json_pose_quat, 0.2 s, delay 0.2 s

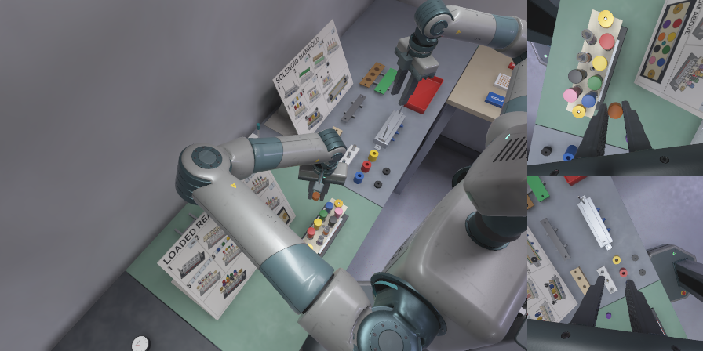R 403 -429 322, 0 0 -100, -89 46 0, 36. L 410 -73 145, 1 -1 -100, 81 58 1, 24. Base. Camera 153 405 1095, 38 -37 -85, -71 -70 -1
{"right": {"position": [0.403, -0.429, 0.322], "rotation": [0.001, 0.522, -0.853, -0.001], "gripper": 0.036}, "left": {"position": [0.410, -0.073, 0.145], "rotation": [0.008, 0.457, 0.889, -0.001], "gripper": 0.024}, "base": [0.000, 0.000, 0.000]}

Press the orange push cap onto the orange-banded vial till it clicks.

{"right": {"rotation": [0.001, 0.522, -0.853, 0.000]}, "left": {"position": [0.317, -0.019, 0.158], "rotation": [0.002, 0.341, 0.940, 0.001], "gripper": 0.000}}
